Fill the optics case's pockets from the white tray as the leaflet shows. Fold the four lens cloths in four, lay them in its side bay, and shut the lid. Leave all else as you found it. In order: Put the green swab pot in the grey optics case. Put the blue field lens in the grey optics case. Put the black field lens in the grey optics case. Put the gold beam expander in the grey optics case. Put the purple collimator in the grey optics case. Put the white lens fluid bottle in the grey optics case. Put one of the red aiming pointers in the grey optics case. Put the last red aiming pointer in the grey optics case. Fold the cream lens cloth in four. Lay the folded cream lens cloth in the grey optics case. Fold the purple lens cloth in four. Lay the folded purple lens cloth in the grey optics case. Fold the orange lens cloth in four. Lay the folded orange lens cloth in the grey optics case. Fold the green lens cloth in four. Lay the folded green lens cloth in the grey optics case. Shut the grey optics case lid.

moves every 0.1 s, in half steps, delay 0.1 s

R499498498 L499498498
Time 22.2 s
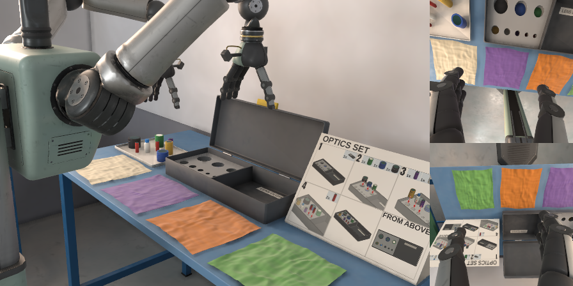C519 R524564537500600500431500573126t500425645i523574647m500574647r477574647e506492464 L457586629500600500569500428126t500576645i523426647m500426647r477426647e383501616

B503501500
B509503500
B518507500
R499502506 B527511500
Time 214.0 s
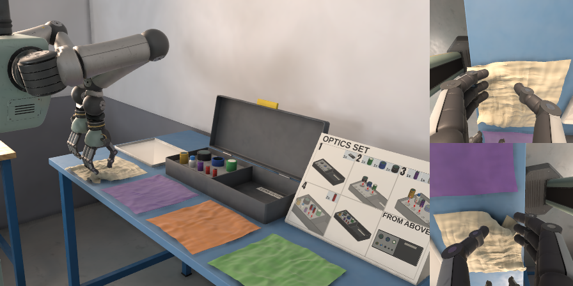C519 R402651631507600506422509437044t500468645i523530647m500530647r477531646e452538604 L377651670500600500578501563046t500532645i523469647m500469647r477469647e338539716

R519520498505500494500 L539520505
R510522497 L531522504
R504524499 L522524503
R499524498e496516508 L513526500
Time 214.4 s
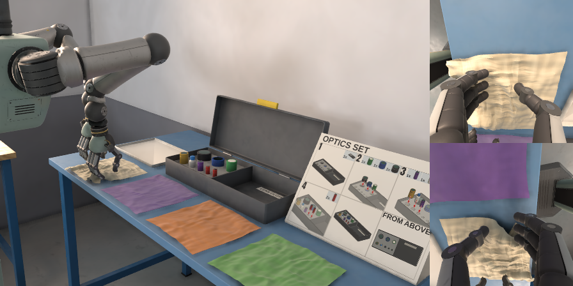C519 R405656631510599508423513438044t500468645i523530647m500530647r477531646e453542604 L385656671500600500578501563046t500532645i523469647m500469647r477469647e343542714

R497520500 L504526499
R497516500 L500522497
R499512498 L499516498
R498508497 L499510498
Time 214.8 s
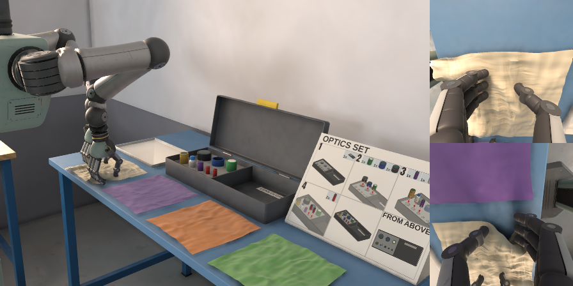C519 R405660632510599508423513438044t500468645i523530647m500530647r477531646e452545605 L386661671500600500578501563046t500532645i523469647m500469647r477469647e344546714

R499506498 L500506497
R499502498
hold
Rm500501500r500501501 Lm500501500
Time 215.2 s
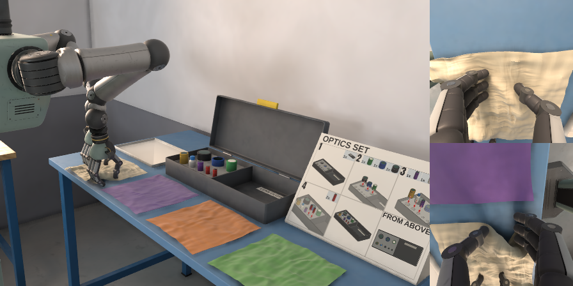C519 R405661632510599508423513438043t500468645i523530646m500530646r477530646e452545605 L386662671500600500578500563045t500532645i523469647m500469647r477469647e345546714

hold
L499504498
R498502497 L498504504
R498502494 L500504510
R497502492r500502501 L500504513t500501500
R497502492 L500504513
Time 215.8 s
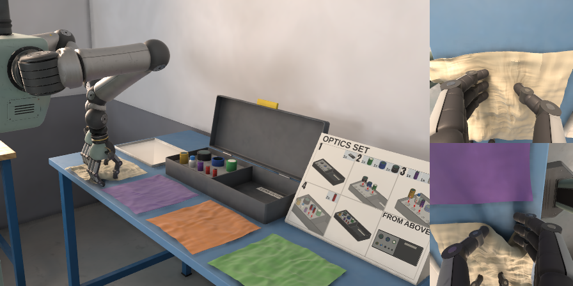C519 R405661631510599509423513438044t500468645i523530646m500530646r477529646e452546605 L386662672500600500578500563044t500531645i523469647m500470647r477469647e344546714

R497502492i500502500r500503501 L499504516
R495502491r500504501 L499502516i500501500
R495502491i500503501 L500502513r500501500
R495502491r500505501 L500502513
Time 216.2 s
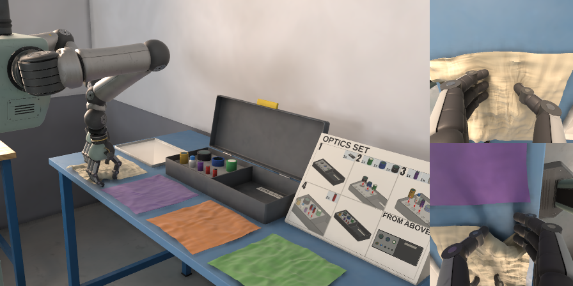C519 R404661630510599509423513438044t500468645i523530646m500530646r477528646e452546605 L387662675500600500578500563044t500532645i523469647m500470647r477469647e343546715

R495502491m500501501 L498502514
R495502491 L500502513
R497504492r500505501 L500502513t500502501
R497504492m500501500 L500502513
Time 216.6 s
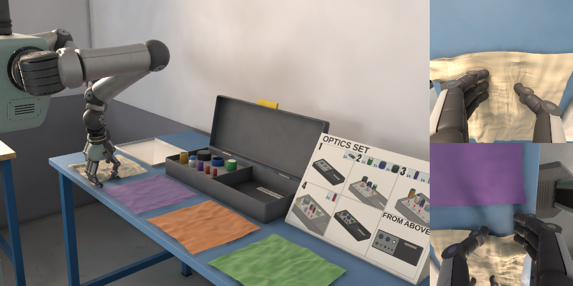C519 R404661629510599509423513438044t500468645i523530647m500530647r477530646e452546605 L387662678500600499578500563044t500532645i523470646m500470647r477470647e341546716

R495504491 L498502514
R495504491 L498502514
Ri500503501 Le494510505
Lr500499500
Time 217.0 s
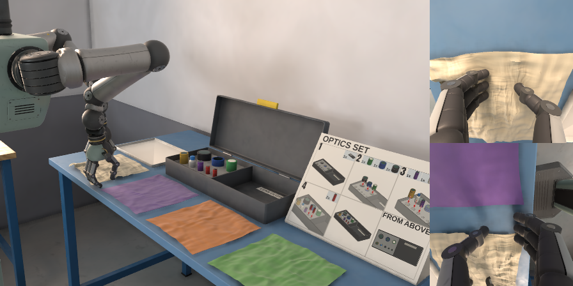C519 R403661628510599509423513438044t500468645i523530647m500530647r477530646e452546606 L387662681500600500578500563045t500532645i523470646m500470647r477470647e339546717

Rr500505502
Ri500503501 Li500499500
R499502496
R499500496i500504500 L499498498t500501500m500499500
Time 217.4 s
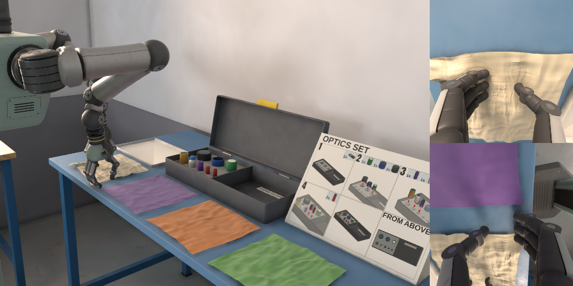C519 R403661628510599509423513438044t500468645i523530647m500530647r477530647e452546606 L387662681500600500578500563045t500532645i523470646m500470647r477469647e339546717

R499496496r500505501 L499490498
R499490496500500497500i500502500 L499482498500500500500
R498484497i500499500r500503500 L499476498t500499500
R496480498i500497500r500498499 L492474496
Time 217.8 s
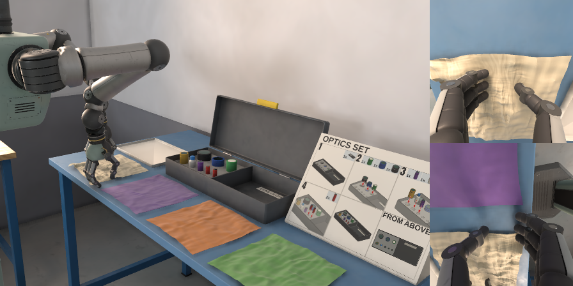C519 R403660628511599509423514438044t500468645i523533647m500530647r477534648e451544606 L387659681500600500578500563046t500533645i523469646m500469647r477469647e338545717

R496482501500500500500r500496499 L487476493
R491486507498500504500 L479480486
R487488513496500505500 L471484482
R484488515495500506500 L465486481
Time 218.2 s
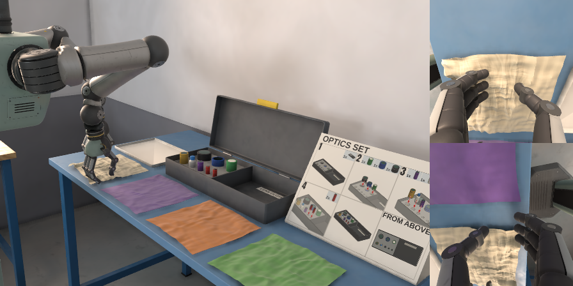C519 R402657628510599508423513438044t500468645i523531647m500530647r477532647e451542606 L384655680500600500578500563045t500532645i523469646m500469647r477469647e336542718

R481490517495500506500 L463486478
R479490519495500506500 L462486477
R481490517495500506500 L464488480
R481490517495500506500 L464488480e490488503
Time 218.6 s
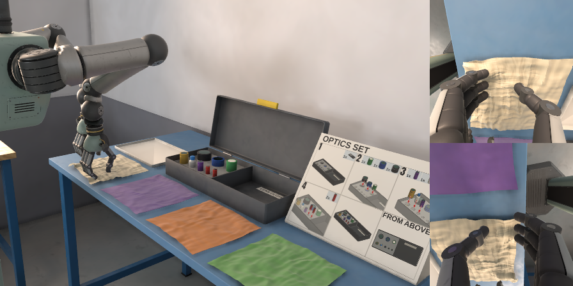C519 R397654633504600504422506437044t500468645i523531647m500530647r477531647e450541608 L376652675500600500578500563045t500532645i523469646m500469647r477469647e331541719

R482490516495500506500 L466488478
R484492512 L473488481
R491496507497500502500 L480492487
R494498502 L489496493
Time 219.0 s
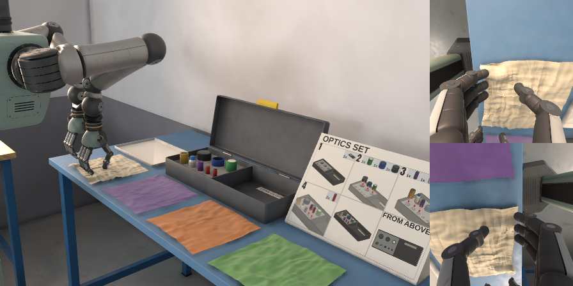C519 R394653636501600500422501437044t500468645i523531647m500531647r477531647e448541609 L369650671500600500578500563045t500532645i523469646m500469647r477469647e330539720

hold
hold
R500498497
hold
hold
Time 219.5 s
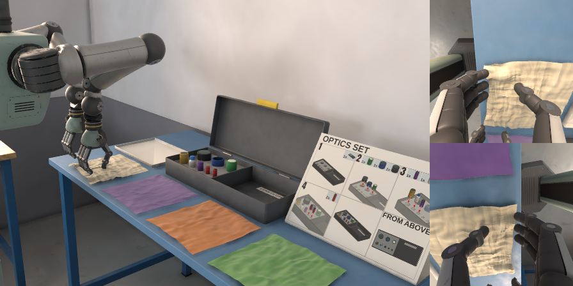C519 R394652637500600499422500437044t500468645i523531647m500531647r477531647e448541610 L368650671500600500578500563045t500532645i523469646m500469647r477469647e330539720

R498506497 L501506494500502500500
R496514495500502500500 L504514489
R495520494500506500500 L507522487500502500500
R495524494 L509526483500504500500
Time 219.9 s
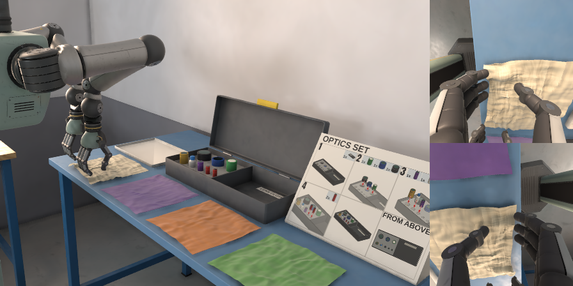C519 R393655636500600499421500438044t500468645i523531647m500530647r477531647e448542610 L369652670500600500579500562045t500532645i523469646m500469647r477469647e331540719

R495522494501504502500 L507528482500504500500
R495518496 L507526487
R499516498502500499500 L503524490500502500500
R499516498 L499520496
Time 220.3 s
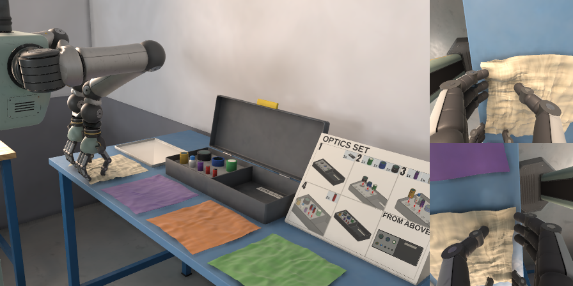C519 R392659636499600500420500440044t500468645i523531647m500531647r477531647e448547611 L371658667500600500580500560045t500532645i523469646m500469647r477469647e336545718

R499512498 L499516498
R499510498e495504504 L499512498
R500508497 L500508497e506506498
R500504497 L500504497
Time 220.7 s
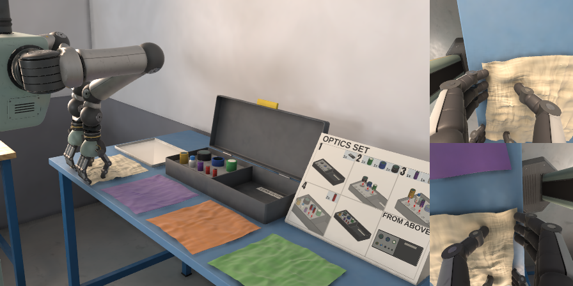C519 R392662636500600500420500440044t500468645i523530647m500531647r477531647e447549612 L371662667500600500580500560045t500532645i523469646m500469647r477469647e337549718

hold
L499504498
L499504498500500500500
Ri500501500 Li500500501
Rt500502500i500499500m500498500r500498500 Lt500498500i500501501m500502500r500502500
Rt500503500 Lm500501500
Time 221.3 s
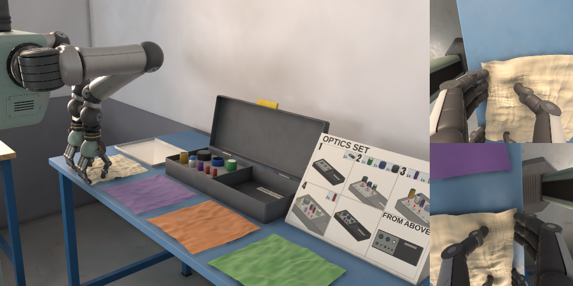C519 R392662636500600500420500440044t500468645i523530646m500530647r477530647e447548612 L371662667500600500580500559044t500532645i523470646m500470647r477470647e338548718

Rt500507498i500496499m500496499r500496499 Lt500493499i500503500m500504500r500504500
Rt500512497i500494499m500494498r500493498 Lt500488497i500505499m500506499r500506499
Rt500512498i500494500m500494499r500493499 L500504500t500488497i500506499m500506499r500506499
Rt500509498i500494499m500495499r500494499 Lt500490498i500507500m500506499r500506499
Rt500506499i500495500m500496500r500495500
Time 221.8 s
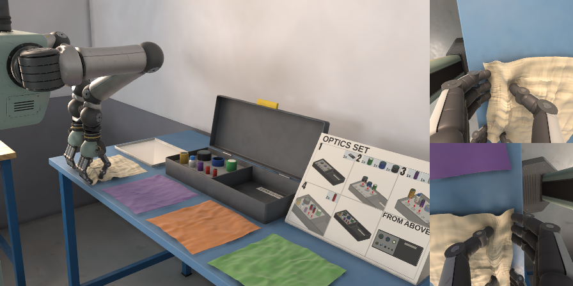C519 R392662636500600500420500440026t500479643i523524645m500523645r477523645e447548612 L371662667499600500580501559027t500520642i523475645m500476646r477476646e338549718

R502502499t500503500m500497500 Lt500498500m500503500r500503500
Rt500500501i500498501 Lt500500501m500503500r500502500
Rm500499501 L500500500t500502502m500501501
R503500500m500499501 Lt500501501i500501501m500501500
Rt500499501 Lm500501500r500501500
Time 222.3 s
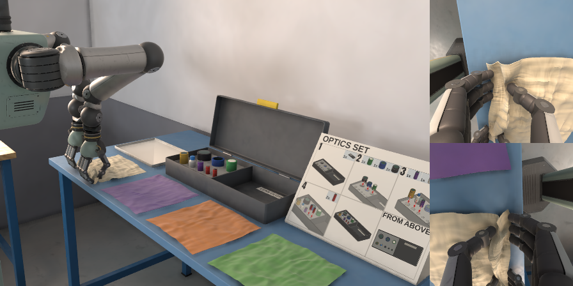C519 R392662636500600500420500440022t500481643i523520645m500521646r477520645e447548612 L371662667499600500580501560023t500519643i523478645m500479646r477479646e338549718

Rt500499501 L501502502
Rt500500501i500499501m500498500r500499501
Rt500504499i500497500m500496499r500497500 Lt500496499i500503500m500503500r500503500
Rt500507498i500495499m500494499r500495499 Lt500492498i500504500m500504500r500505500
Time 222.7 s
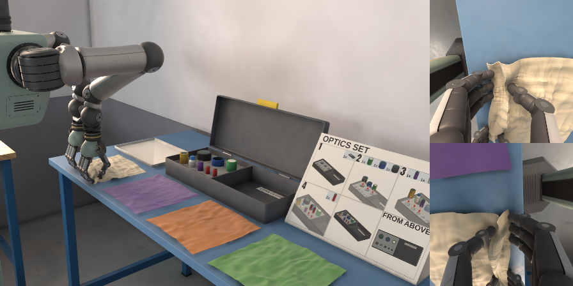C519 R392662636500600500420500440020t500482643i523519646m500520646r477519646e447548612 L371662667499600500580501560021t500519643i523479645m500480646r477480646e338549718

R502502499t500508498i500495499r500495499 L502502499i500505499m500504499r500505499
R502502499m500496499r500496499 Lt500493498i500504500m500504499r500504499
Rt500505499i500497500m500496500r500496500 L502500499t500495499i500504500m500505499r500504499
R503500500t500504499i500497500m500496500 Lt500496499
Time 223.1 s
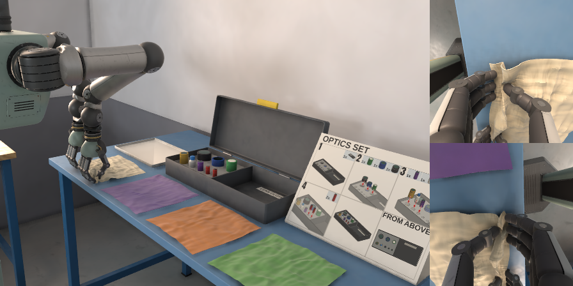C519 R393663636500600500420500440009t500488642i523514644m500515645r477515645e447548612 L371662667499600500580501560010t500512642i523484644m500484645r477485645e338549718

Ri500497500r500497500 Lt500497499i500503500m500503500r500503500
Rt500503500m500497500r500497500 L500500500t500497499m500503500r500503500
Ri500498501m500497500r500497500 Li500502500
Rt500503500i500498501m500497500r500497500 L500498500t500497500m500503500r500502500
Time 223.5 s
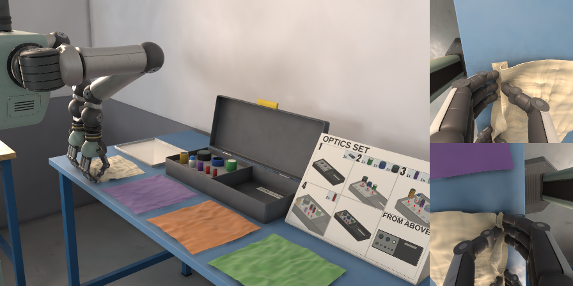C519 R393663636500600500420500440002t500492641i523511644m500512645r477511645e447548612 L371662668500600500580500560003t500508641i523488644m500488645r477488645e338549718

R502498499t500503499i500497500m500497499 Li500502501r500502500
Rt500503499i500497500m500496499r500497499 L502498499t500497500m500503500
R502498499t500503499 Li500503500r500502500
L500496497t500497499m500503499r500503499
